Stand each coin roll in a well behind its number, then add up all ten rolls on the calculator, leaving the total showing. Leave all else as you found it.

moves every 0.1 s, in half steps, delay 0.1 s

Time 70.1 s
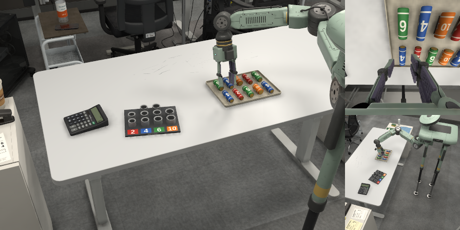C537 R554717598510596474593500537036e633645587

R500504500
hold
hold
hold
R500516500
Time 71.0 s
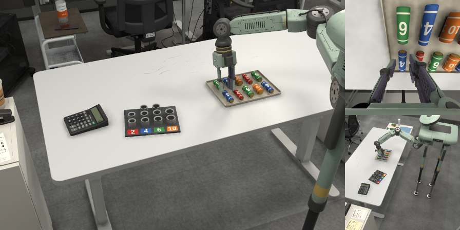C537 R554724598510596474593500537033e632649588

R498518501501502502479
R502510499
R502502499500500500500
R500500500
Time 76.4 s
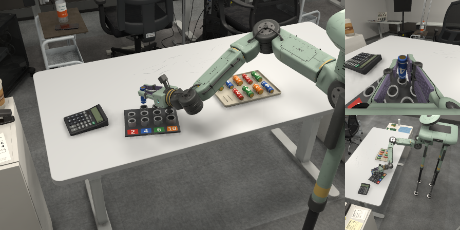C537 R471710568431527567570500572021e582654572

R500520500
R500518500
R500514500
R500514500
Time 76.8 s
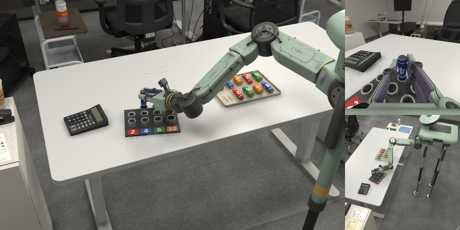C537 R471714568431527567570500572021e581657572

R500514500
R500514500
R500516500
R500516500
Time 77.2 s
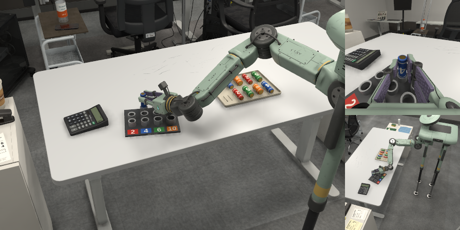C537 R471717568431528567570500572021e581659572

R500516500
R500514500
R502508499
hold
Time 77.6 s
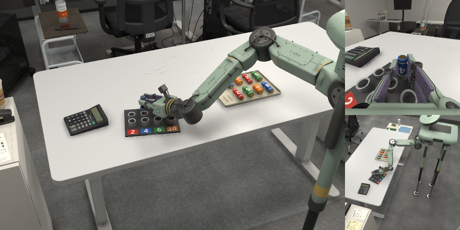C537 R471720568431527567570500572021e580661571

hold
hold
R500500500502500499514
R500500500502500499512
R500500500500500500500
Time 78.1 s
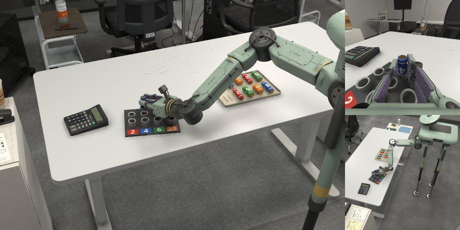C537 R471720568431527567569500572022e580662571

hold
hold
hold
R505492496e499490498
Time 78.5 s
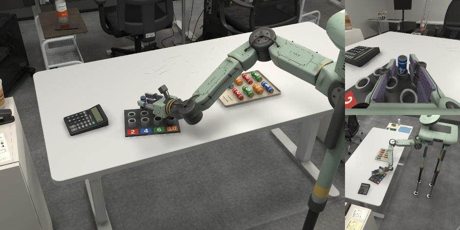C537 R471720568431527567569500572033e580661571

R512476490e503476500
R525458489496500498500
R537442500490502495500
R546446516484506487500
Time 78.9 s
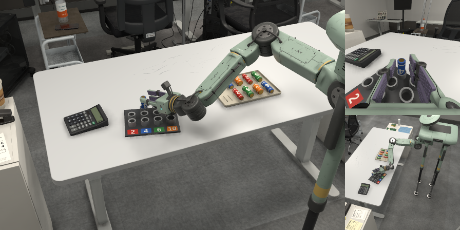C537 R475714566431530566570500572033e582657572

R549462529477508483500
R551478538470508481500
R554486541469508479500
R555490543469508479500e561464519
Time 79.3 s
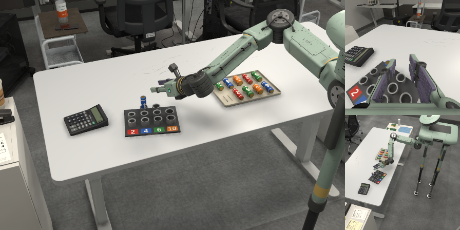C537 R486707573440549563573504568033e594647578

R555492543469508479500
R553496544469508479500
R553498544469508479500
R553498544469508479500
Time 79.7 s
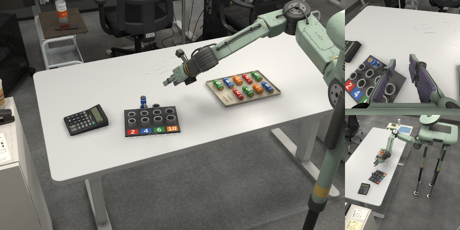C537 R499705583454573550579507561033e610641583

R555500543469508479500
R553502544469508479500e536498508
R552504542470508481500e532500507
R553504544470508481500
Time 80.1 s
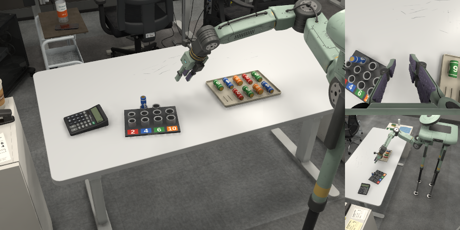C537 R509705592467587536583509555033e617640584

R554508541469508479500
R552508542469508479500
R553510544471508478500
R555510543471508478500e500514503
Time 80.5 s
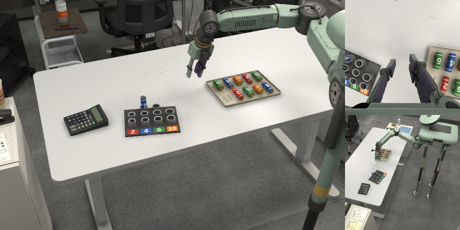C537 R521707601483597516587508548033e622643586

R551510541470508481500
R552512542469508479500
R551516541471508478500
R551518541472508479500
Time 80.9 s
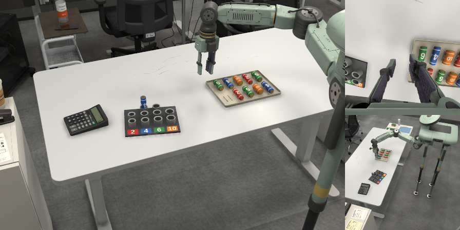C537 R532709610498600493591505542033e620648587

R551522541472508479500e468528496
R545528538477506483500e469524495
R534530531487502490500e480520498
R524528522
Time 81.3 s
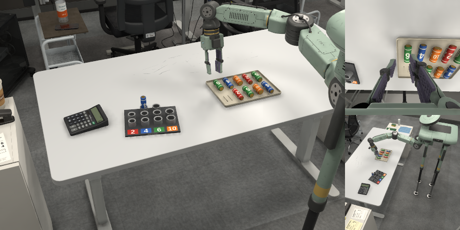C537 R543715619510596473593500537033e613655587

R513522512500500497500
R505514506
hold
hold
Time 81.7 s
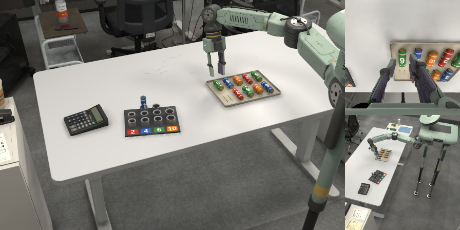C537 R545718621511596473593499537033e613657587

hold
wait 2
R500516497498502501500
R500534497
R500544500
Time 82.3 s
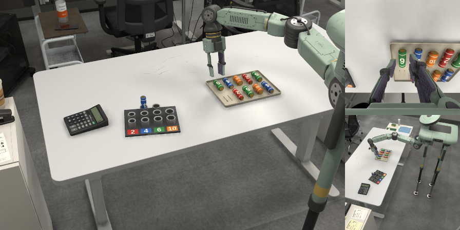C537 R545719620511596473593500536033e614658587

R500542503500502500500
R498532501
R500520500500500500481
R500510500
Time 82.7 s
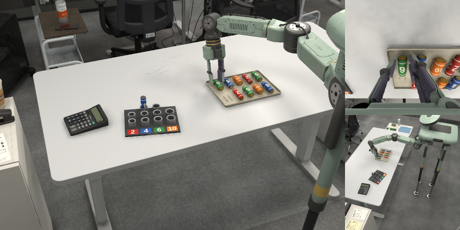C537 R545728620510596472594500535033e614663587

R502502499
hold
hold
R500500500
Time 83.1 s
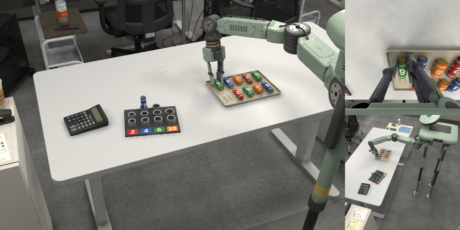C537 R545729620510596472594500535023e614664587

R500498500
R500486500e502486499
R500470500e502478499
R500450500e503472497
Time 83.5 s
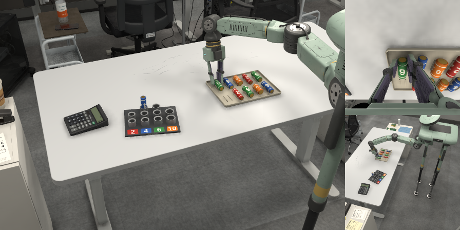C537 R545728620510596472594500535023e614662587

R500444500
R500462500
hold
hold
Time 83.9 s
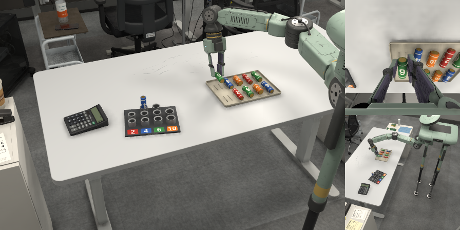C537 R545719620510596473594500535023e614657587

hold
R493478492505498503500
R486458483511498507500
R475452474519496513500
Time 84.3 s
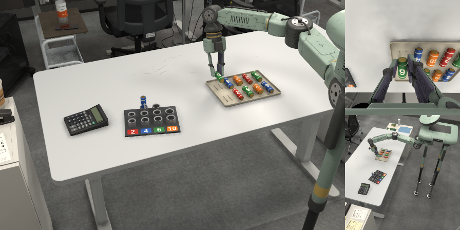C537 R545717620510596474593500536023e615657587

R468462469526494518500e548458501
R463470463528492521500
R462476459528492521500
R461480457528492521500
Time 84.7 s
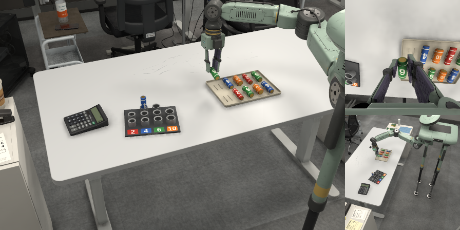C537 R538709613499600493591504541023e624648587

R458482457530492519500e522470495
R458484457530492519500e518468493
R458488457528492521500
R456490458529492522500
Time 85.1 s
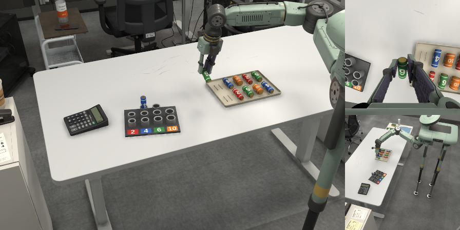C537 R529705604484598515588507547023e629642586

R456490458530492519500
R455492457530492519500
R454494458530492519500e481480493
R454496458531492521500
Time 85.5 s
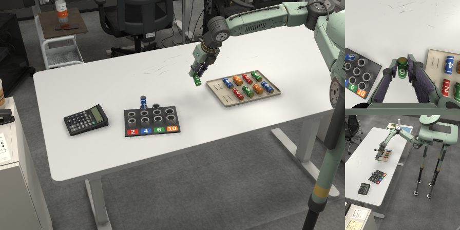C537 R520703595468588535584509554023e628639585

R456496458531492521500e472512501
R454498458530492519500e467538507
R453500461530492519500
R451502461531492521500
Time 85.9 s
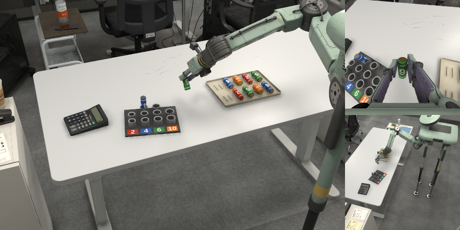C537 R510703586453572551579508561023e621640585

R451504461531492521500
R452506462530492519500
R450508464531492521500
R447512466531492521500
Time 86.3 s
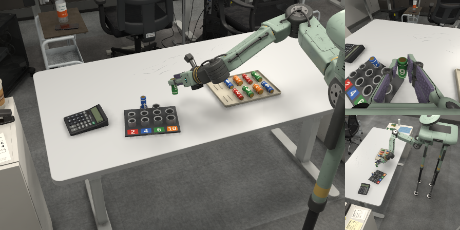C537 R499704577441552562574505567023e609646584

R447514469528492518500
R451520476519494513500
R460522484508498506500
R472518492
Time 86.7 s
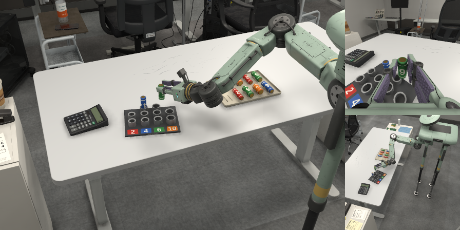C537 R487707571432530567570501571023e596654580

R483512499
hold
R498500501
hold
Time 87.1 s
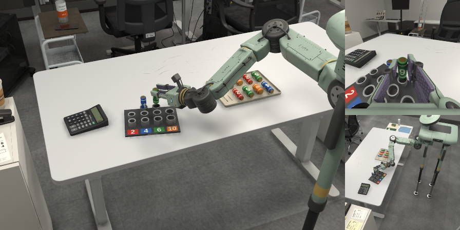C537 R483710570432530567570500571023e592657578

hold
hold
R500512500
R500524500502500499500
R499524498e492508497
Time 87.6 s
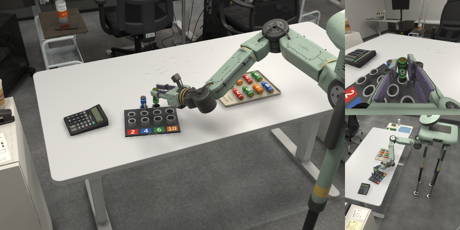C537 R483711570432530567570500571023e592657578

R499516498e496502498
R502512499
R500514500
R500516500
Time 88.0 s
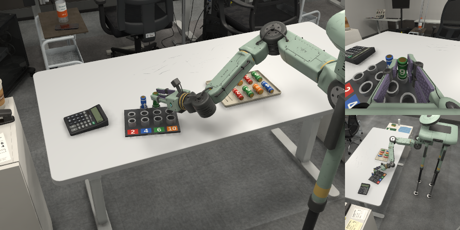C537 R483716570432530567570500572023e590659578

R500518500
R500516500
R500512500
R501508502
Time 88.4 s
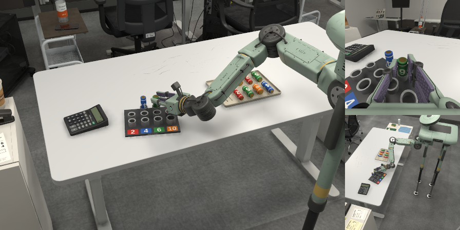C537 R483719570432530567570500571023e590662578

hold
hold
R500500500500500500515
R500500500500500500509
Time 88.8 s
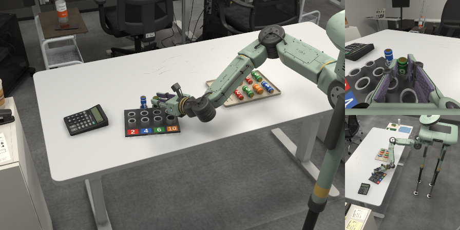C537 R483720570432530567570500572023e590662578

hold
hold
R502498499
R509482492
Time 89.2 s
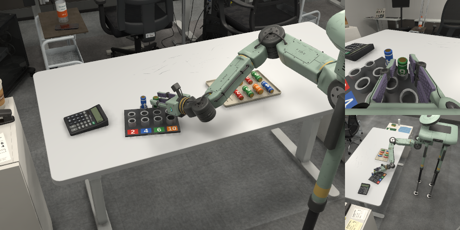C537 R483720570432530567570500572032e590662578

R520464486
R533450490493502495500
R545442501484504490500
R556454516477506485500e559448520
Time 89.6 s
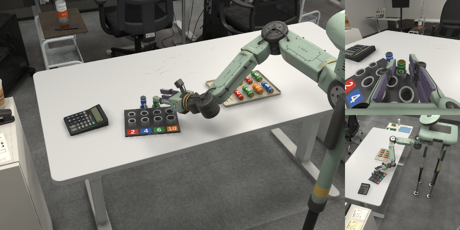C537 R487713568432532566570500571032e593658579

R561472525472508482500e567452519
R563484528469508479500
R564490529468508478500
R566492531468508478500
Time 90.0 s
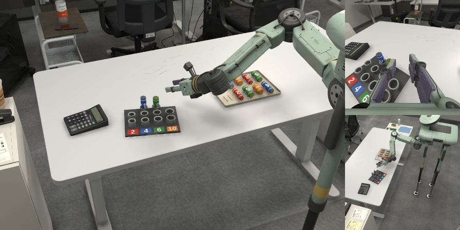C537 R500706572441552561574505567032e607648584

R566496531468508478500
R566500531466510479500
R563502530466510479500
R563502530468508478500
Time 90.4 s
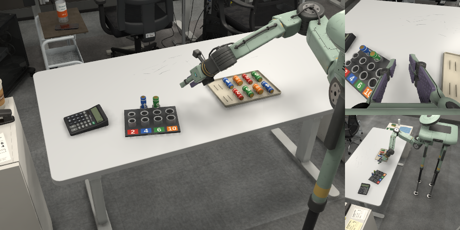C537 R514705579455574550579508561032e623643586

R567504532468508478500e552494503
R566506531468508478500
R563506530468510478500
R563510530466510479500
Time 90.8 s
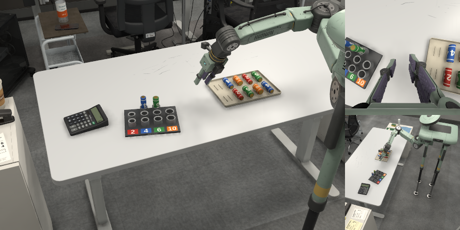C537 R530706586473592530584508553032e636644587

R564510532466508479500
R563510530469508479500e524510500
R563512530469508479500e514512501
R563516530469508476500e510516502
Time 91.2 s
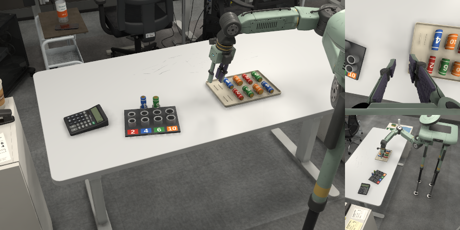C537 R542708591486599510588508546032e641646587

R560518530468508478500e505520503
R560522530469508479500e505522503
R559526529472508479500e503522503
R551530525481506484500
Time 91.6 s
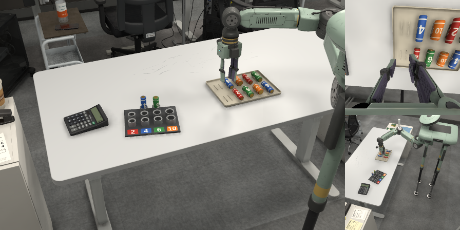C537 R556712598502599486592504539032e643651588

R537530518489504491500
R523526512
R511520507499500498500
hold
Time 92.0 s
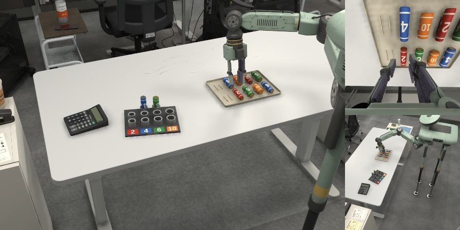C537 R564718602509597476593500536032e645655589

hold
R500500500
hold
hold
R499516498
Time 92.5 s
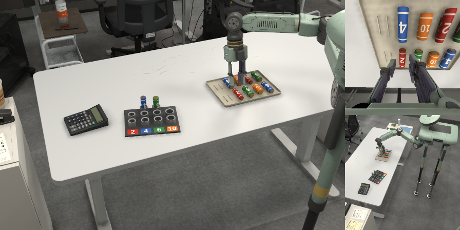C537 R565719603509597476593500536032e645656589

R499532498
R500540500e498514501
R500538503
R498530501
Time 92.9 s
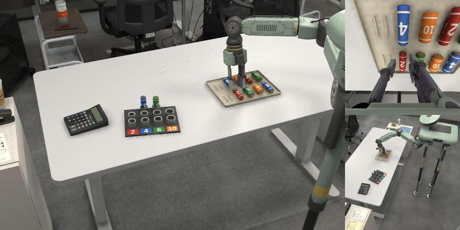C537 R565726603509597476593500536032e644659589

R500520500502500499477
R502510499
hold
hold
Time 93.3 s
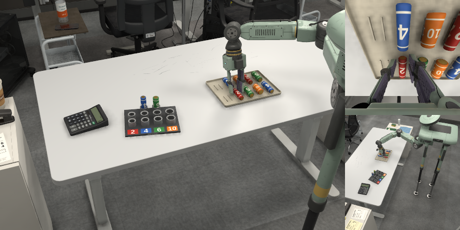C537 R565729603510597476593499537028e644661589

hold
hold
R500498500
R500486500
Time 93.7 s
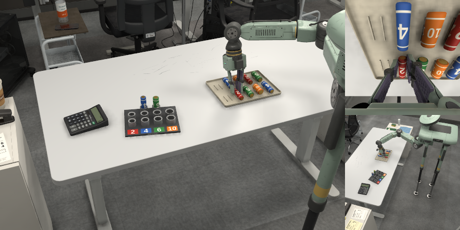C537 R565729603510597476593499536019e644661589

R500468500
R500452500e503474497
R500446500e500470497
R499464498e499482498
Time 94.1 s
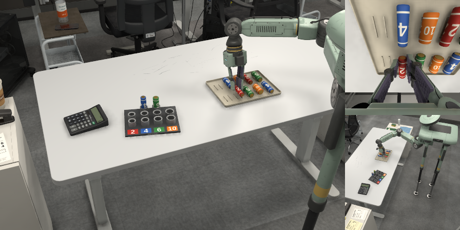C537 R565722603510597477593500536019e645656589

Re497494500
R500498500
hold
hold
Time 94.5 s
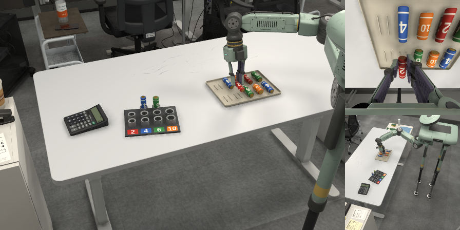C537 R565719602510597476593499536019e644655589

R500500500
R496488498501500502500
R490466495504500505500
R475448487512498508500
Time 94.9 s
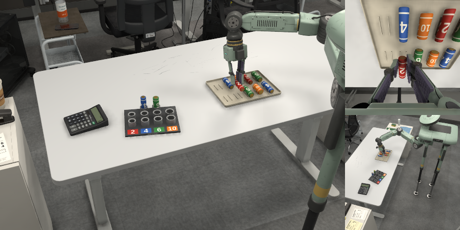C537 R564717602509597477593500536019e644655589

R454446474522494513500e498460494
R436448465528492518500e492458494
R426458460529492522500e489462493
R422466458529492522500
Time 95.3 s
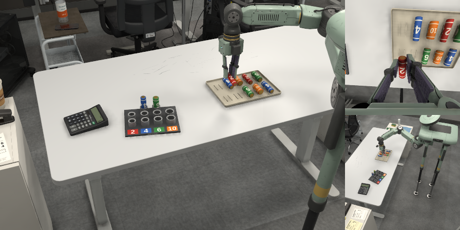C537 R553706596499600495591504541019e644648587

R422474458531492521500
R418478457531492521500e462474496
R418484457529492522500e458474494
R417486458529492522500e452478493
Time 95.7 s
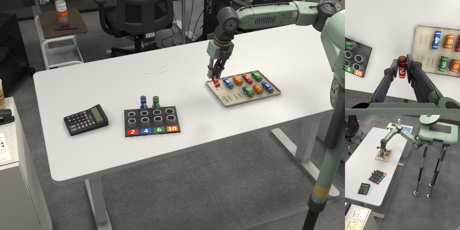C537 R536701587483597517588507547019e638641586

R417490458531492521500e447482493
R415492457532492522500e437484491
R418494460531492521500e434486488
R417498461531492521500
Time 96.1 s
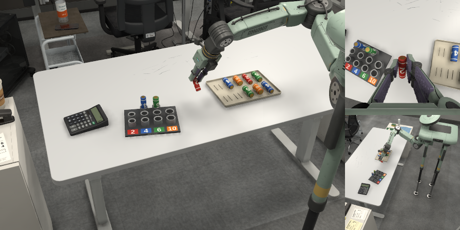C537 R518699578466587537583509554019e625637585

R415500459531492521500
R415502459531492521500
R415504462532492522500
R413506463532492522500e414514471
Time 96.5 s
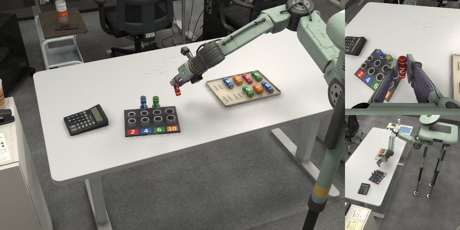C537 R497699568450567555578508562019e603638579

R416510467531492521500e416518467
R417514468531492521500e416528464
R415518468532492522500
R416522472531492521500
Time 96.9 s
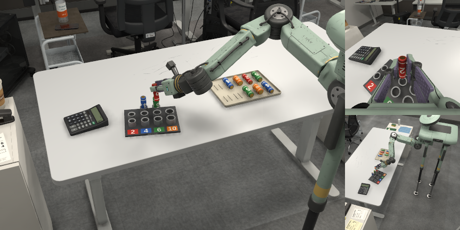C537 R481701562439547563574505568019e590641574

R422526477528492518500
R432528485523494515500
R445528491513498510500
R462524498e468526475
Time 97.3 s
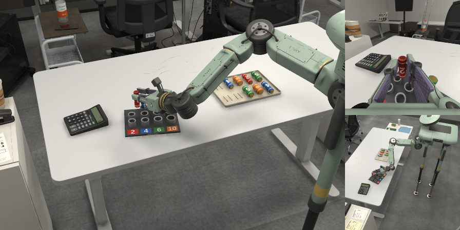C537 R464707557431527567570501572019e574651565

R477518501e481514484
R489512502
hold
R500500503
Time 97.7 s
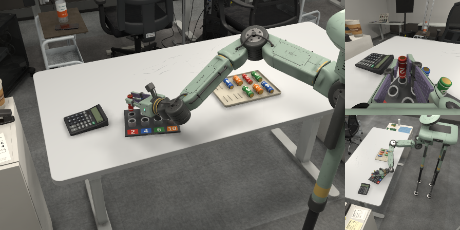C537 R460710556431526567570501572019e570655561

hold
hold
hold
R501514502503500500500
R500526500
